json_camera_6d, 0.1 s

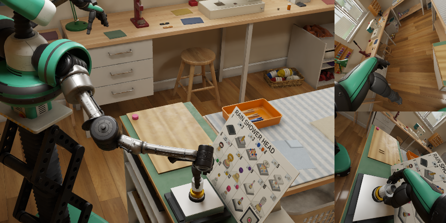R 107 245 1528, 0 83 56, 5 -56 83, 37, tips 15 19 125, 24 72 126, 6 72 126, -10 40 66, -22 39 59. L -327 -391 2000, 0 83 56, -61 44 -66, 96, tips 15 12 123, 21 -106 124, 4 -106 125, -13 -107 122, -28 -104 102. Base. Camera 1189, 0 -83 -56
{"right": {"position": [0.107, 0.245, 1.528], "rotation": [-0.999, -0.032, 0.042, 0.053, -0.558, 0.828], "gripper": 0.037, "thumb": [0.015, 0.019, 0.125], "index": [0.024, 0.072, 0.126], "middle": [0.006, 0.072, 0.126], "ring": [-0.010, 0.040, 0.066], "little": [-0.022, 0.039, 0.059]}, "left": {"position": [-0.327, -0.391, 2.000], "rotation": [0.795, 0.338, -0.504, -0.607, 0.440, -0.662], "gripper": 0.096, "thumb": [0.015, 0.012, 0.123], "index": [0.021, -0.106, 0.124], "middle": [0.004, -0.106, 0.125], "ring": [-0.013, -0.107, 0.122], "little": [-0.028, -0.104, 0.102]}, "base": [0.000, 0.000, 0.000]}

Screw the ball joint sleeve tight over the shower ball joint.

{"right": {"position": [0.107, 0.245, 1.528], "rotation": [-0.998, -0.035, 0.045, 0.057, -0.556, 0.829], "gripper": 0.023, "thumb": [0.015, 0.021, 0.124], "index": [0.024, 0.067, 0.125], "middle": [0.006, 0.069, 0.125], "ring": [-0.010, 0.040, 0.066], "little": [-0.022, 0.039, 0.059]}, "left": {"position": [-0.327, -0.391, 2.000], "rotation": [0.795, 0.338, -0.504, -0.607, 0.440, -0.662], "gripper": 0.096, "thumb": [0.015, 0.012, 0.123], "index": [0.021, -0.106, 0.124], "middle": [0.004, -0.106, 0.125], "ring": [-0.013, -0.107, 0.122], "little": [-0.028, -0.104, 0.102]}, "base": [0.000, 0.000, 0.000]}
